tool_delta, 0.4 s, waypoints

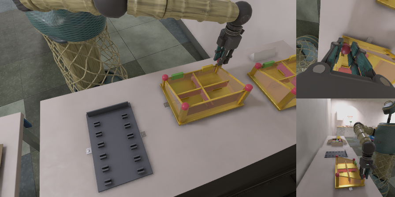R 345 633 681, 1 100 -1, 31 -1 -95, 25. Base. Camera 736, -1 82 58, 100 1 0

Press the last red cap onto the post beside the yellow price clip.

R499501514500500500475 B500500500
